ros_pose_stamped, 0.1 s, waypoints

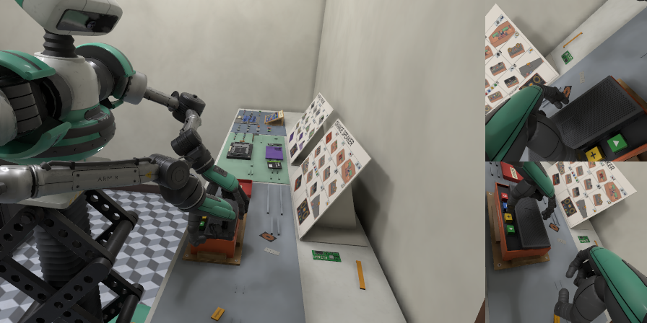R 407 -215 929, 0 0 -100, 77 64 0, 10, tips 18 29 107, 18 64 108, 6 44 74, -10 41 66, -21 39 60. L 427 -4 877, 2 1 -100, -100 9 -2, 80, tips 15 1 124, 24 -94 125, 6 -94 125, -10 -41 63, -22 -40 56. Base. Camera 453 -794 1347, 2 93 -37, 100 0 5
right_pose: {position: {x: 0.4066, y: -0.2146, z: 0.9288}, orientation: {x: -0.422, y: -0.907, z: -0.001, w: 0.002}}
right_gripper: {position: 0.0096}
right_thumb: {thumb_x: 0.0176, thumb_y: 0.0294, thumb_z: 0.1068}
right_index: {index_x: 0.0179, index_y: 0.0643, index_z: 0.1075}
right_middle: {middle_x: 0.0063, middle_y: 0.0436, middle_z: 0.0742}
right_ring: {ring_x: -0.0097, ring_y: 0.0406, ring_z: 0.0663}
right_little: {little_x: -0.0210, little_y: 0.0387, little_z: 0.0598}
left_pose: {position: {x: 0.4274, y: -0.0044, z: 0.8771}, orientation: {x: -0.675, y: 0.738, z: -0.002, w: 0.013}}
left_gripper: {position: 0.0804}
left_thumb: {thumb_x: 0.0154, thumb_y: 0.0013, thumb_z: 0.1241}
left_index: {index_x: 0.0241, index_y: -0.0940, index_z: 0.1253}
left_middle: {middle_x: 0.0065, middle_y: -0.0942, middle_z: 0.1253}
left_ring: {ring_x: -0.0101, ring_y: -0.0408, ring_z: 0.0631}
left_little: {little_x: -0.0216, little_y: -0.0395, little_z: 0.0560}
base: {forward: 0.0000, left: 0.0000, turn_left: 0.000}

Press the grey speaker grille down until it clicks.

right_pose: {position: {x: 0.4065, y: -0.2146, z: 0.9288}, orientation: {x: -0.422, y: -0.907, z: -0.001, w: 0.002}}
right_gripper: {position: 0.0092}
right_thumb: {thumb_x: 0.0176, thumb_y: 0.0302, thumb_z: 0.1068}
right_index: {index_x: 0.0179, index_y: 0.0634, index_z: 0.1074}
right_middle: {middle_x: 0.0063, middle_y: 0.0439, middle_z: 0.0738}
right_ring: {ring_x: -0.0098, ring_y: 0.0407, ring_z: 0.0659}
right_little: {little_x: -0.0207, little_y: 0.0386, little_z: 0.0599}
left_pose: {position: {x: 0.4273, y: -0.0045, z: 0.9061}, orientation: {x: -0.677, y: 0.736, z: 0.001, w: 0.013}}
left_gripper: {position: 0.0800}
left_thumb: {thumb_x: 0.0153, thumb_y: 0.0013, thumb_z: 0.1242}
left_index: {index_x: 0.0240, index_y: -0.0943, index_z: 0.1253}
left_middle: {middle_x: 0.0064, middle_y: -0.0944, middle_z: 0.1253}
left_ring: {ring_x: -0.0100, ring_y: -0.0408, ring_z: 0.0662}
left_little: {little_x: -0.0208, little_y: -0.0394, little_z: 0.0594}
base: {forward: 0.0001, left: -0.0005, turn_left: 0.000}
